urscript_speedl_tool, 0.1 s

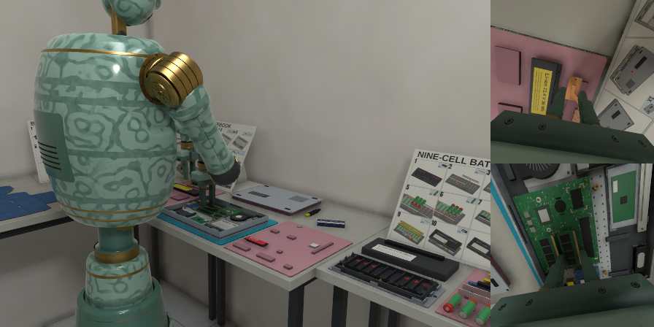R -131 472 1418, 0 100 0, -71 0 -70, 29. L -238 456 1733, 1 100 0, 70 -1 72, 24. Base. Camera 506, 0 22 97, 100 -1 0

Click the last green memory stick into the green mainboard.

speedl(in_tool([-0.001, -0.004, 0.019, 0.00, 0.00, 0.00]), a=5) # right
rq_move(255) # right
speedl(in_tool([0.000, 0.000, 0.000, 0.00, 0.00, 0.00]), a=5) # left
rq_move(198) # left
set_base([0.000, 0.000, 0.00])
